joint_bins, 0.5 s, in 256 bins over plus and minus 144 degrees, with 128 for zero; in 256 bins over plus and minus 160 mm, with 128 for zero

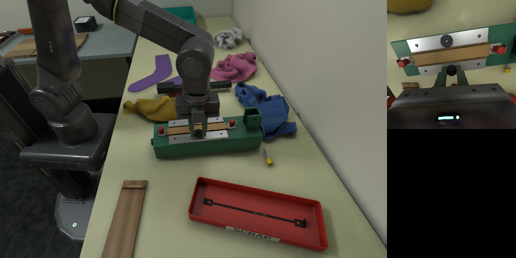R joints 5 33 82 0 65 76, 552 -108 94, 0 0 -100, 99 15 0, 23. Torso joints 329. Base. Camera 597 -528 529, -10 70 -71, 99 10 -4

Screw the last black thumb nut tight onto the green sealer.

128 128 128 128 128 183 0 128 128 128 128
